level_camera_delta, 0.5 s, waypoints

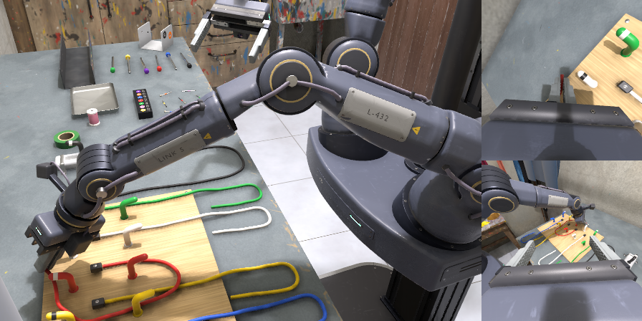R -31 327 833, -34 41 -84, -93 -4 36, 110. L -334 595 533, -56 83 -6, 51 40 76, 5. Camera 639, 0 58 82, 100 0 0

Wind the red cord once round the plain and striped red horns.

R500500500500500500500 L548499515478536494495
